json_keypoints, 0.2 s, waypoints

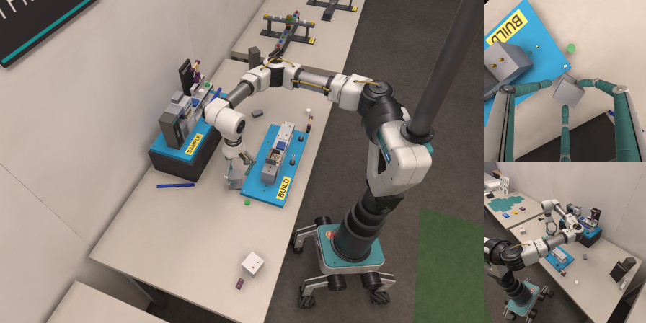R 545 -113 77, 0 0 -100, 100 2 0, 65, tips 0 -39 200, 34 20 199, -33 19 199. Base. Camera 524 585 1084, 0 -60 -80, -100 5 -3
{"arm": {"points": [545.9, -112.5, 197.5, 503.0, -114.0, 77.7, 587.7, -111.9, 77.3], "thumb": [0.0, -38.9, 199.7], "index": [33.6, 19.6, 199.2], "middle": [-33.2, 19.2, 199.1]}, "base": [0.0, 0.0, 0.000]}

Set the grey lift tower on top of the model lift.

{"arm": {"points": [545.5, -112.5, 196.6, 502.8, -114.0, 76.8, 587.2, -112.0, 76.4], "thumb": [0.0, -37.4, 199.3], "index": [32.7, 19.2, 199.2], "middle": [-32.3, 18.7, 199.1]}, "base": [0.0, -0.1, 0.000]}
